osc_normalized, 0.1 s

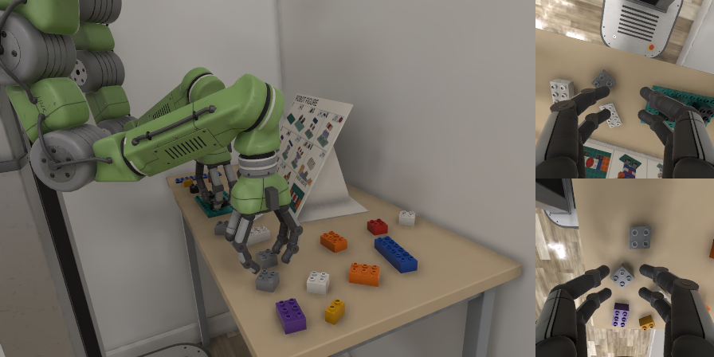R 290 -309 54, 0 1 -100, 100 5 0, 40, tips 19 -28 147, 18 28 147, -18 28 147, -18 -28 147. L 279 -32 70, 1 1 -100, -22 98 1, 40, tips 19 28 147, 18 -28 147, -18 -28 146, -18 28 146. Base. Camera 112 -812 363, 34 89 -31, 92 -38 -8

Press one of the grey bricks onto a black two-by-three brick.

[-0.008, -0.016, -0.023, 0.000, 0.000, 0.000, 0.37, 0.000, 0.000, 0.000, 0.000, 0.000, 0.000, 0.000, 0.000, 0.000, 0.000, 0.000, 0.000, -0.008, -0.081, -0.037, -0.011, 0.001, 0.015, 0.37, 0.000, 0.000, 0.000, 0.000, 0.000, 0.000, 0.000, 0.000, 0.000, 0.000, 0.000, 0.000, 0.000, 0.000, 0.000]
